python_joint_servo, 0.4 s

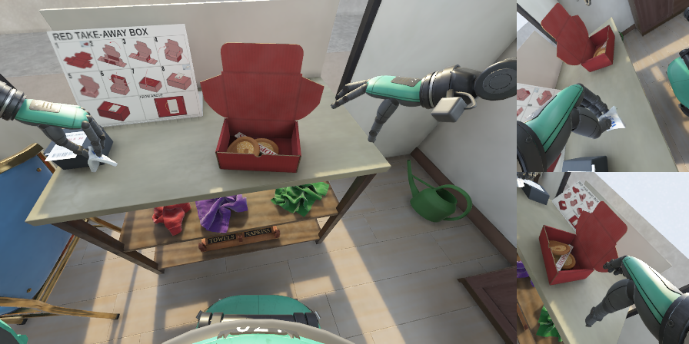R joints 92 82 -85 117 98 -36 -11, 512 -226 1004, 23 20 -95, 71 63 31, 96, tips 15 -12 123, 21 105 124, 4 106 125, -13 107 122, -28 105 102. L joints 27 58 4 91 91 -96 -56, 461 400 950, -1 0 -100, -43 90 1, 3, tips 15 -32 124, 22 -53 125, 4 -48 126, -13 -47 121, -27 -49 109. Torso joints 242. Base. Head 0 45. Camera 135 0 1287, 62 0 -79, 0 -100 0
right.servo_j([1.609, 1.432, -1.484, 2.043, 1.712, -0.624, -0.192])
right.gripper.move(0.096)
right.move_thumb(0.015, -0.012, 0.123)
right.move_index(0.021, 0.105, 0.124)
right.move_middle(0.004, 0.106, 0.125)
right.move_ring(-0.013, 0.107, 0.122)
right.move_little(-0.028, 0.105, 0.102)
left.servo_j([0.479, 1.017, 0.061, 1.592, 1.595, -1.676, -0.985])
left.gripper.move(0.003)
left.move_thumb(0.015, -0.032, 0.124)
left.move_index(0.022, -0.053, 0.125)
left.move_middle(0.004, -0.048, 0.126)
left.move_ring(-0.013, -0.047, 0.121)
left.move_little(-0.027, -0.049, 0.109)
torso.move(0.242)
base.move(0.000, 0.000, 0.000)
head.move(0.001, 0.781)

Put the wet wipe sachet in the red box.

right.servo_j([1.608, 1.433, -1.484, 2.043, 1.714, -0.623, -0.193])
right.move_index(0.021, 0.105, 0.125)
right.move_middle(0.004, 0.105, 0.125)
right.move_ring(-0.013, 0.106, 0.122)
right.move_little(-0.028, 0.104, 0.102)
left.servo_j([0.705, 0.851, -0.199, 1.672, 1.463, -1.632, -0.776])
left.gripper.move(0.000)
left.move_thumb(0.017, -0.048, 0.119)
left.move_index(0.021, -0.044, 0.122)
left.move_middle(0.004, -0.043, 0.123)
left.move_ring(-0.012, -0.048, 0.121)
